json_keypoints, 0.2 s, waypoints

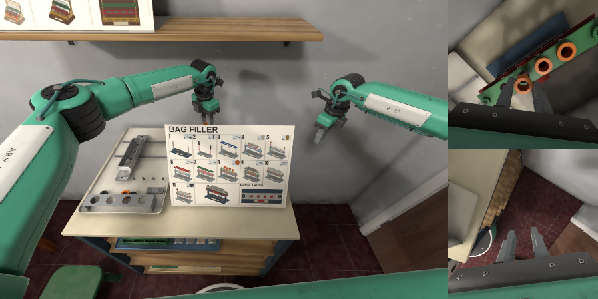R 616 -418 158, 1 0 -100, 53 -85 0, 27. L 731 15 168, 0 0 -100, -78 -63 0, 32. Base. Camera 137 -9 628, 69 -6 -72, -8 -100 0
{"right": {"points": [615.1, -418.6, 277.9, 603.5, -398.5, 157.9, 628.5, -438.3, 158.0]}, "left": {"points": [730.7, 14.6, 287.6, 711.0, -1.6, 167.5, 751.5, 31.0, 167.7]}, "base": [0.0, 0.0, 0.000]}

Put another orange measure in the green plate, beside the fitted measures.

{"right": {"points": [615.1, -418.7, 277.9, 603.5, -398.6, 157.9, 628.5, -438.4, 158.0]}, "left": {"points": [731.1, 14.5, 280.5, 715.2, 1.5, 160.4, 748.0, 27.8, 160.6]}, "base": [0.0, 0.1, 0.000]}
